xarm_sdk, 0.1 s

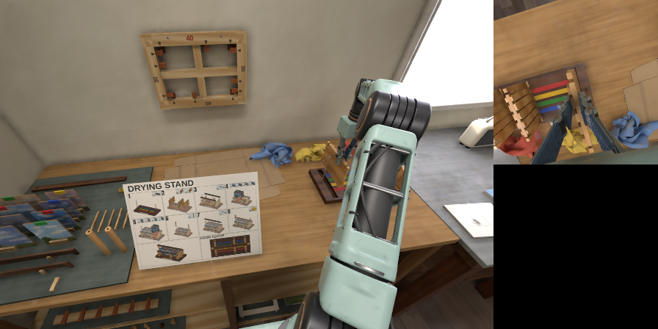R 587 -350 195, -1 0 -100, 0 100 0, 15. Base. Camera 3 122 746, 74 -11 -67, -15 -99 0
arm.set_servo_cartesian([586.6, -350.5, 194.9, 179.8, -0.4, 180.0])
arm.set_gripper_position(94)
base.move(0.0, 0.0, 0.0)

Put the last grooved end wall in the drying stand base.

arm.set_servo_cartesian([587.0, -350.2, 156.4, 179.9, -0.2, 180.0])
arm.set_gripper_position(52)
base.move(0.0, 0.1, 0.0)
